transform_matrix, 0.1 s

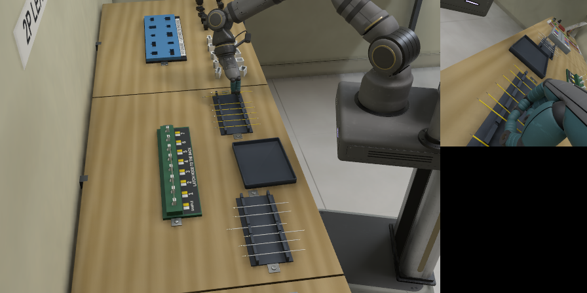R 473 -28 833, -11 -3 -99, -29 96 0, 0, tips 15 33 90, 16 42 91, 6 37 57. Base. Camera 323 1222 1647, 12 -77 -63, -99 -16 0
matrix: -0.951 -0.289 -0.108 0.473 -0.287 0.957 -0.035 -0.028 0.114 -0.002 -0.994 0.833; gripper: 0.000; thumb: 0.015 0.033 0.090; index: 0.016 0.042 0.091; middle: 0.006 0.037 0.057
base: 0.000 0.000 0.000

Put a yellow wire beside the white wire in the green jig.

matrix: -0.953 -0.281 -0.117 0.473 -0.278 0.960 -0.036 -0.028 0.122 -0.002 -0.992 0.845; thumb: 0.016 0.036 0.089; index: 0.017 0.038 0.089; middle: 0.006 0.037 0.056
